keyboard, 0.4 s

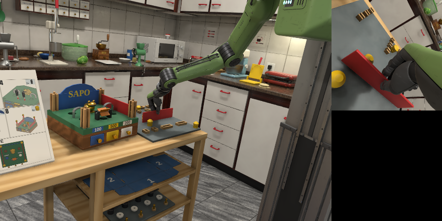R -3 367 1227, 25 94 24, -70 0 72, 0, tips 15 40 125, 23 55 126, 5 56 125, -10 36 63. Base. Camera 1225, 3 28 96, 99 -12 0

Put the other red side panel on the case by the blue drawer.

> a1 r41 x1
